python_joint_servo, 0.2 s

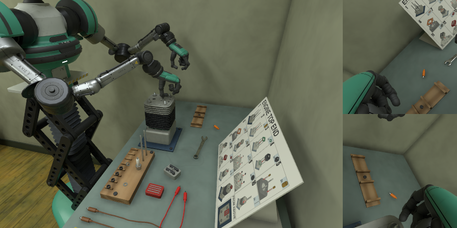R joints 50 10 -59 86 33 -67 19, 514 102 213, 8 2 -100, 75 66 7, 12, tips 17 26 106, 18 62 108, 6 45 64, -11 43 57, -22 41 52. L joints 22 41 -5 109 44 -84 7, 502 305 273, 0 0 -100, -98 18 0, 10, tips 18 -29 106, 17 -64 108, 6 -43 74, -10 -40 66, -22 -39 59. Torso joints 387. Base. Camera 747 -676 582, -25 83 -49, 96 28 -1
right.servo_j([0.881, 0.173, -1.023, 1.510, 0.567, -1.163, 0.323])
right.gripper.move(0.012)
right.move_thumb(0.017, 0.026, 0.106)
right.move_index(0.018, 0.062, 0.108)
right.move_middle(0.006, 0.045, 0.064)
right.move_ring(-0.011, 0.043, 0.057)
right.move_little(-0.022, 0.041, 0.052)
left.servo_j([0.377, 0.721, -0.083, 1.907, 0.768, -1.474, 0.127])
left.gripper.move(0.010)
left.move_thumb(0.018, -0.029, 0.106)
left.move_index(0.017, -0.064, 0.108)
left.move_middle(0.006, -0.043, 0.074)
left.move_ring(-0.010, -0.040, 0.066)
left.move_little(-0.022, -0.039, 0.059)
torso.move(0.387)
base.move(0.000, 0.000, 0.000)

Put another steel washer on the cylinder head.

right.servo_j([0.885, 0.177, -1.018, 1.524, 0.572, -1.175, 0.325])
right.gripper.move(0.016)
right.move_thumb(0.017, 0.023, 0.107)
right.move_ring(-0.010, 0.042, 0.058)
right.move_little(-0.021, 0.041, 0.053)
left.move_middle(0.006, -0.044, 0.074)
left.move_little(-0.021, -0.039, 0.059)
